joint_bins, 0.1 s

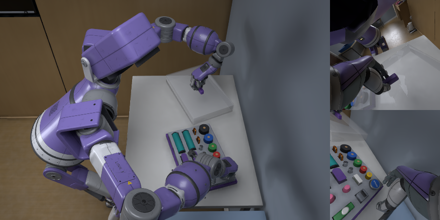R joints 133 65 -119 116 71 -37 26, 507 -205 113, 0 0 -100, 83 56 0, 56, tips 15 11 125, 24 82 125, 6 82 125, -10 40 66. L joints 112 48 -86 80 115 -109 -123, 460 258 138, 0 0 -100, 93 37 0, 12, tips 15 -33 124, 24 -60 125, 6 -60 125, -10 -41 58. Torso joints 379. Base. Camera 290 -776 1141, 1 66 -75, 100 -1 0

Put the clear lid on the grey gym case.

131 143 128 137 119 121 138 151 128 128 128 128 128 128 128 128 128 128 128 128 128 120 128 131 130 131 138 0 128 128 128 128 128 128 128 128 128 128 127 127 128 128 128 128
